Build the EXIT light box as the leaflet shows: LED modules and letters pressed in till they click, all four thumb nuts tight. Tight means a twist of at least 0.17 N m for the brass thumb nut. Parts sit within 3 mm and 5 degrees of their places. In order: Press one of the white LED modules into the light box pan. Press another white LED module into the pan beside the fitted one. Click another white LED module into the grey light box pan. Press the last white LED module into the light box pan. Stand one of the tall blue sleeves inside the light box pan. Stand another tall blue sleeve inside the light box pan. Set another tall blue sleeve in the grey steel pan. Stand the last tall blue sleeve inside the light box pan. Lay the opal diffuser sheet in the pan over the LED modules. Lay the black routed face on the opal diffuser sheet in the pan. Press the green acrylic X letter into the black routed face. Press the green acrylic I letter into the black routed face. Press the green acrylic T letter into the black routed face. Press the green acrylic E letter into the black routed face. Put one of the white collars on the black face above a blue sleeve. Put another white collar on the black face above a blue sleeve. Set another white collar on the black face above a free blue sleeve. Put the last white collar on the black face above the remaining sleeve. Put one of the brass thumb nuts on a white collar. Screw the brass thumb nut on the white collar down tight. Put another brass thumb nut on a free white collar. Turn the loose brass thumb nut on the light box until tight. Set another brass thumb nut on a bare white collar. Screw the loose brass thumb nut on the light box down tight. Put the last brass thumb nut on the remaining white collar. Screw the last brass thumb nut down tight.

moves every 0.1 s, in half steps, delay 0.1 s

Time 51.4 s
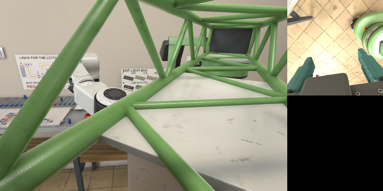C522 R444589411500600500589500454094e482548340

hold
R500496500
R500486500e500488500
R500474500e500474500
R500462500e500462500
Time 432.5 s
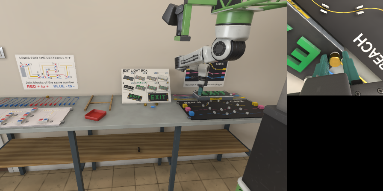C522 R629623573500600500451500413031e568547520

R500500500500388500500
R500500500500386500500e501512496
R500498500500386500500
R500498500500388500500
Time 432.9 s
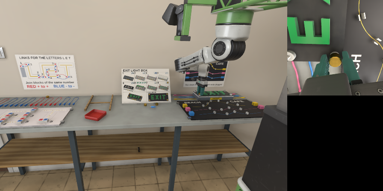C522 R629624573500600500542500409031e568549519

R501500498500388500500e501514496
R500500500500386500500
R500498500500386500500
R500498500500388500500e503516492
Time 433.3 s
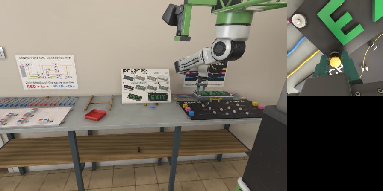C522 R629623573500600500592500460031e568552518

R500500500500388500500
R500500500500386500500e505516494
R501500498500386500500
R501498498500388500500e505516494
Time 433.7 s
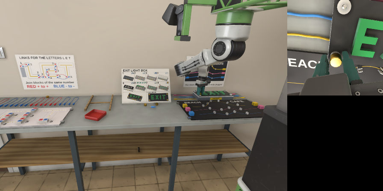C522 R629624573500600500591500541031e569556516

R498500499500388500500
R499498502500386500500
R501500498500386500500e509520491
R501500498500392500485
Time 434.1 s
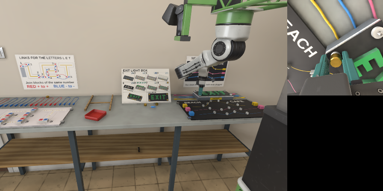C522 R628623573500600500520500598031e570561514

R500500500500418500500
R500500500500448500500
R500500500502476501500
R500498500
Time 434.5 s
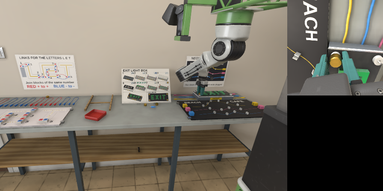C522 R629624573500600500460500591027e572564513

R500498500500500500500
hold
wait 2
R500498500500546500500e493484507
R500498500500592500500
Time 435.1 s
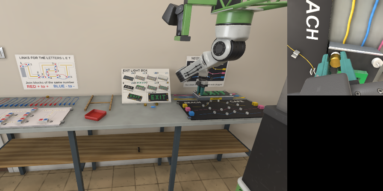C522 R628624573500600500457500590024e572564513

R500498500500612500500
R501498498500614500500e490478510
R501498498500614500500
R501498498500612500500
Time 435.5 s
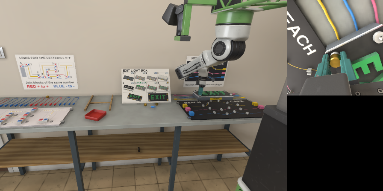C522 R628624573500600500530500595024e570560515

R501498498500612500500e494478508
R500498497500614500500
R500498497500614500500
R500498497500614500500e494480508
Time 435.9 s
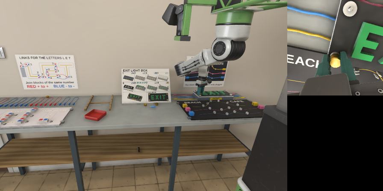C522 R629624574500600500591500542024e569555517

R500498497500614500500
R500500497500614500500
R500500497500612500500e498486506
R498500496500612500500
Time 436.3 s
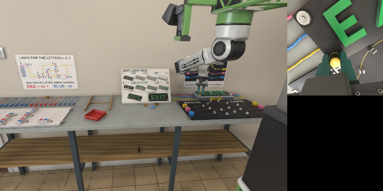C522 R629624574500600500592500460024e569552518

R498500496500614500500e497482508
R498500496499614502500
R497500498499614502500
R497500498500612500500e499488504
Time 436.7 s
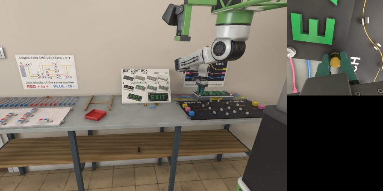C522 R629624573501600500532500405024e568549520

R497500498500612500500
R497500498500614500500
R497500498502614501500e500484507
R498500499502608501510
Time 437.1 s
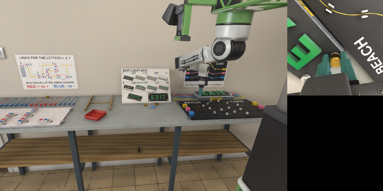C522 R629624573501600499451500413024e568546520

R497500500500582500507
R497500500500544500500
R498500499502478501500
R501498498502420501500e500506497
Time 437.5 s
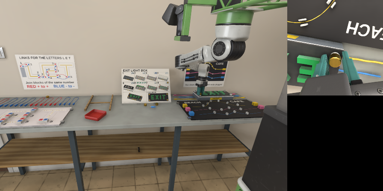C522 R628624573500600499411500455034e568544521

R500498500500392500500
R500500500500388500500e500508497
R500500500500388500500
R500498500500386500500
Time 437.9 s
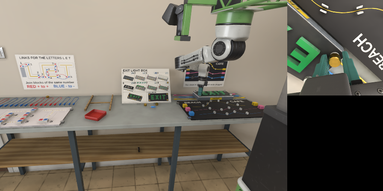C522 R628624573500600500460500408031e568546520

R500498500500386500500e501512496
R501500498500392500485
R501500498500418500500
R500500500500456500500
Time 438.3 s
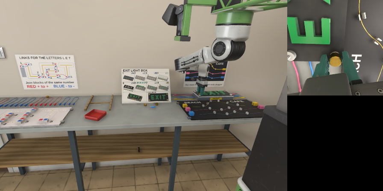C522 R629624573500600500540500408031e568549519

R500500500500518500500e500492503
R501500498500574500500
R501500498500600500500
R501500498500604500500e501486506
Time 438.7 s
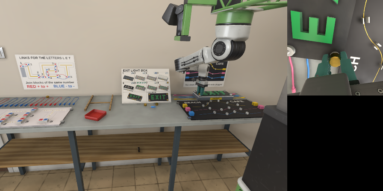C522 R628624573500600500535500406024e568549519

R501500498500606500500
R501500498500600500500
R500498497500564500500
R498498499500524500500
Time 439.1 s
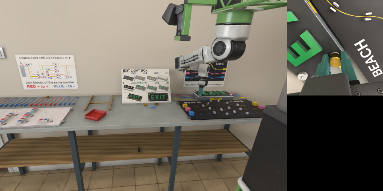C522 R629624573500600500462500408025e568547520

hold
hold
R500498497499502502510
R500498497499502502507
hold
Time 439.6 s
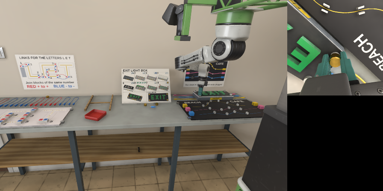C522 R629624573500600500452500412024e568546520

hold
hold
hold
hold
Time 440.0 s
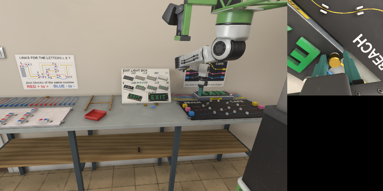C522 R629624573500600500452500413034e568546520

R500488500
R498476499
R488464496500498500500e480478500
R475460490500496500519e466476495
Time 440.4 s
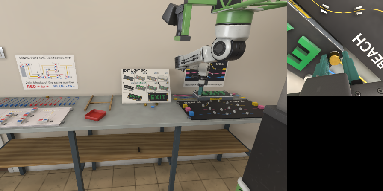C522 R628621573500600500452500412031e568545521

R451468479500496500500e444482482
R431478469500494500500e429492468
R414490465500492500500e418498456
R407498462498492499500e418498450
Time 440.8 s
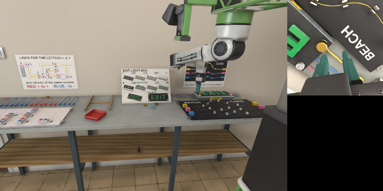C522 R621615570500600500454500411031e557541517

R403502460498492499500e420498444
R403500460500492500500e425500440
R403500464499492502500e430498439
R399500469497492500500e436496439
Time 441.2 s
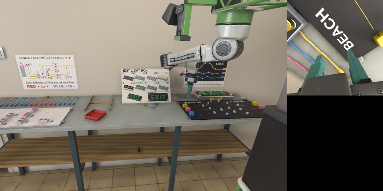C522 R601614562500600500459500409050e539541505

R398500473500490500500e441494438
R397500475500490500500e447492437
R399502476500492500500e453494439
R398502478500492500500e457494439
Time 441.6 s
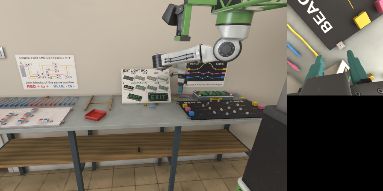C522 R577615554500600500466500406050e526540491

R398500478499490502500
R396498479499490502500
R398500478500492500500
R398500478500492500500e474492447
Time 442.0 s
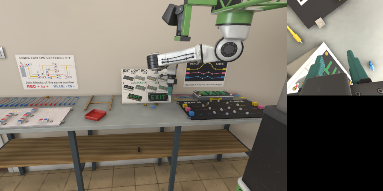C522 R557615550500600500472500404050e518539478

R398500478500490500500e478490452
R398500478500490500500e481492454
R398502478500492500500e485496459
R399500479500492500500e487494466
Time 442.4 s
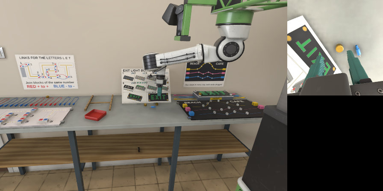C522 R535615545500600500478500402050e513538467

R405500481500492500500
R415500481500492500500
R439500485
R461500492500496503500
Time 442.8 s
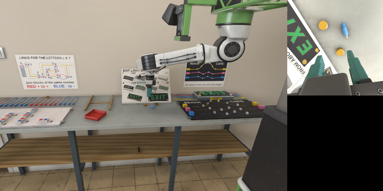C522 R512615540501600500485500401050e511537460

R482500497
R494500498
R500500500500500500500
hold
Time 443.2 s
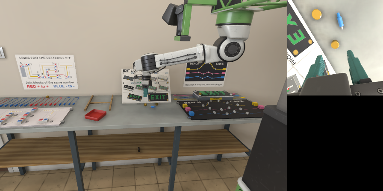C522 R507615539500600500487500401050e510537459

R500500500500500500493
R500508500
R500520500
R500540500
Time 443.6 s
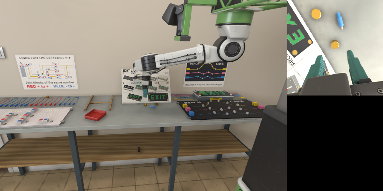C522 R507617539500600500487500401045e511538459

R498554499
R498562499e511530508
R500560500e512528511
R500552500e511526508
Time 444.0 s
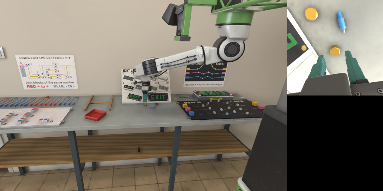C522 R506629539500600500487500401043e513543461

R500540500e510522507
R500526500e506514505
R500516500
R498506499
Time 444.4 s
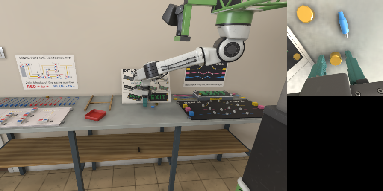C522 R507636539500600500487500401043e515548463

hold
R500500500500500500460
R500500500500500500460
R500498500500500500460
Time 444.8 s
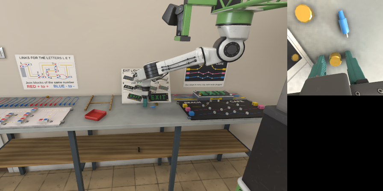C522 R506637539500600500487500401043e515549463

R500498500500500500461
hold
hold
hold
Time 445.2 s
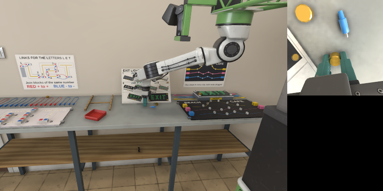C522 R506637539500600500487500401024e515548463

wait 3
R501488498
R501474498
R500452500
R500434500
R502422501
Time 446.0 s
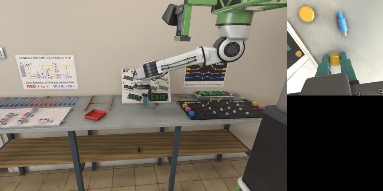C522 R507632539500600500487500401024e514546461

R506418502500496500500e484454491
R519430504500482497500e489462495
R537450507498470499500e495474504
R557474514500454500500e501488513
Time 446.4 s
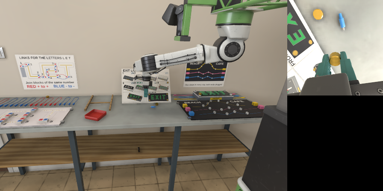C522 R508615540500600500492500400024e511537459

R573488518500442500500
R580496519500436500500
R582498520500434500500
R582498520500432500500e512510531
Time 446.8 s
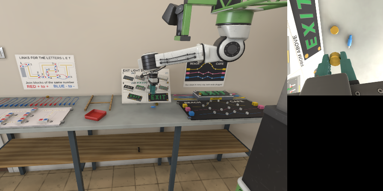C522 R522612543500600500531500405024e511537463

R582500520498432499500e514510535
R584500521498432499500e517514537
R584500521500432500500e520518537
R582498520500432500500e522518538
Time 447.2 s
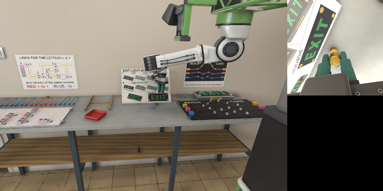C522 R540612548500600500573499432024e515540470

R582498520500432500500e525518540
R582500520500432500500e528520543
R582500520500434500500e529520541
R578498519500438500500e531518542
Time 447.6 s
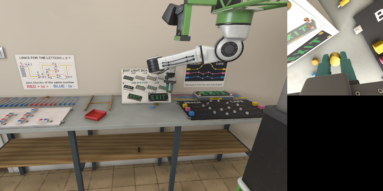C522 R558612552500600500597500475024e520544479

R568498515500444500500e530518537
R551500512500458500500e523514526
R531500508500472500500e515510516
R515498503e507504507
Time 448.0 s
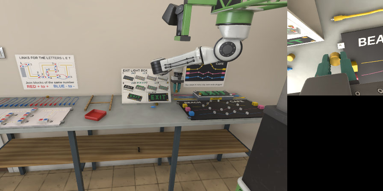C522 R571612555500600500599500512024e526547487

R504498501503496500500e502500501
hold
R500500500500500500500
hold
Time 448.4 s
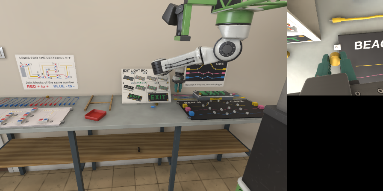C522 R574612556500600501598500521024e527548488

hold
B501496500
B502489500
B503481500
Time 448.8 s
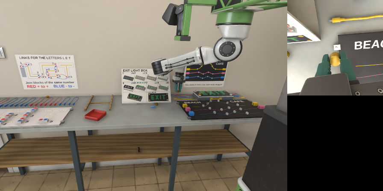C522 R574612556500600500598500521024e528548488

B504473500
B505466500
B506460500
B507454500
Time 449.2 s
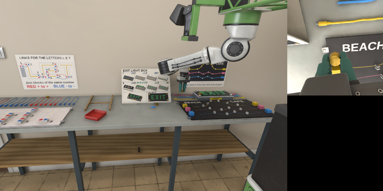C522 R586612559500600500598500521024e539548491

B508448500
B509442500
B509438500
B510436500
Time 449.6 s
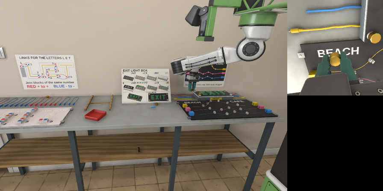C522 R609612565500600500598500521024e562548497

B511434500
B510432500
B510431500
B511432500
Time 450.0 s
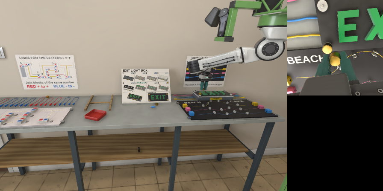C522 R637612573500600500598500521024e591548505

B510434500
B510437500
B509440500
B508444500
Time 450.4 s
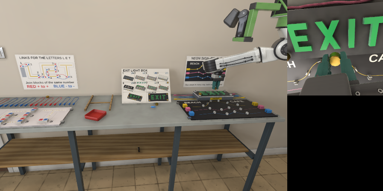C522 R663612580500600500598500521024e620548513

B508450500
B507455500
B506461500
B505469500
